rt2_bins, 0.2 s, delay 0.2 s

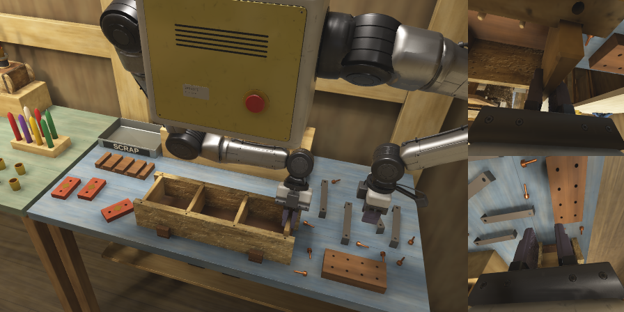R 130 -345 188, 1 0 -100, -100 -1 -1, 27. L 104 -140 117, -42 0 -91, 0 -100 0, 12. Base. Camera -639 -188 888, 77 22 -60, 30 -95 2

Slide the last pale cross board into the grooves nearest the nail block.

0 128 128 128 128 128 128 182 128 128 124 128 128 128 254 128 128 128
